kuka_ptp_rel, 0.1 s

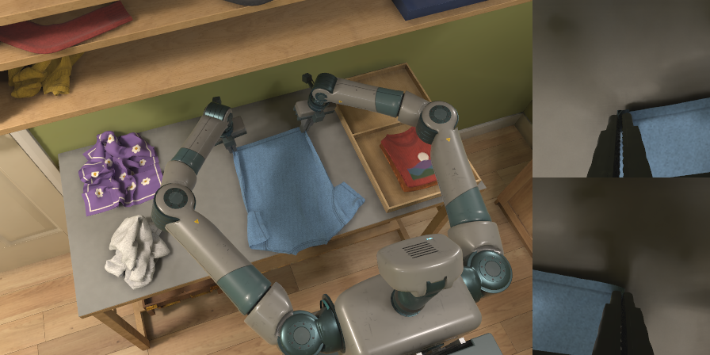R joints 97 15 -99 68 -85 74 -129, 771 -42 838, 17 13 -98, 4 -99 -13, 3. L joints 103 32 -111 74 105 -68 42, 769 224 836, 16 -14 -98, 4 -99 15, 5. Torso joints 553. Base. Camera -106 368 2191, 47 -14 -87, -30 -95 -1

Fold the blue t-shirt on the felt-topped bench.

R: PTP_REL {A1 -0.46, A2 -0.82, A3 0.22, A4 -2.44, A5 0.07, A6 -0.21, A7 -1.54}
R: GRIP(0.0)
L: PTP_REL {A1 -0.71, A2 -0.96, A3 0.41, A4 -2.33, A5 0.03, A6 -0.14, A7 -1.39}
L: GRIP(6.4)
